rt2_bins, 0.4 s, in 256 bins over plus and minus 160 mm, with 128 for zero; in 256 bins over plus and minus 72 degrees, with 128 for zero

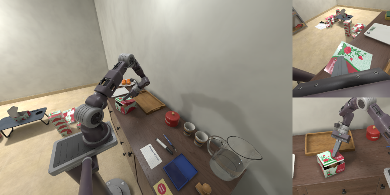R 362 325 130, -59 45 -67, 60 80 0, 0. Camera 156 -384 607, 44 72 -54, 85 -52 0

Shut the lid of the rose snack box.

0 128 128 109 128 128 128 255
